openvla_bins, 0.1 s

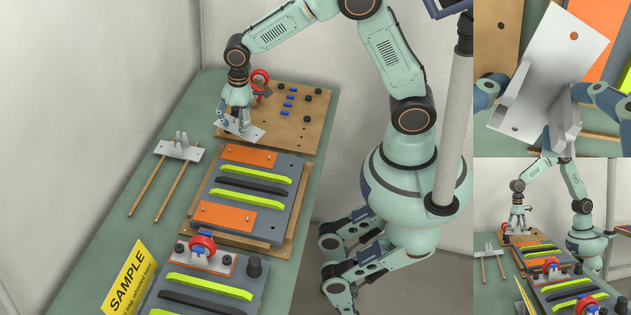R 2 -107 1518, -1 73 68, -56 56 -61, 58, tips 0 -50 146, 25 14 148, -28 15 148. Base. Camera 1074, 1 -73 -68

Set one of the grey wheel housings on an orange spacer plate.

136 141 119 128 115 116 77 128 128 128 128 128 128 128 128 128 128 128 128
